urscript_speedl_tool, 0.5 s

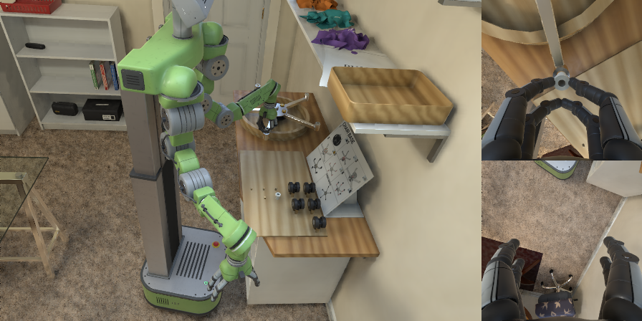R 48 1003 556, 0 100 0, 93 0 37, 126, tips 18 -74 147, 18 74 147, -18 74 147, -18 -74 147. L 212 1072 1509, 1 100 0, 87 0 -50, 18, tips 19 17 146, 18 -17 146, -18 -5 142, -18 5 142. Base. Camera 1978, 5 65 76, 100 -7 0

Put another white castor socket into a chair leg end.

speedl(in_tool([0.000, -0.001, 0.000, 0.00, 0.00, 0.00]), a=5) # right
rq_move(0) # right
set_thumb([0.000, 0.000, 0.000]) # right
set_index([0.000, 0.000, 0.000]) # right
set_middle([0.000, 0.000, 0.000]) # right
set_ring([0.000, 0.000, 0.000]) # right
speedl(in_tool([-0.003, -0.005, 0.009, -0.11, 0.06, 0.00]), a=5) # left
rq_move(249) # left
set_thumb([0.000, 0.000, 0.000]) # left
set_index([0.000, 0.000, 0.000]) # left
set_middle([0.000, 0.000, 0.000]) # left
set_ring([0.000, 0.000, 0.000]) # left
set_base([0.000, 0.000, 0.000])
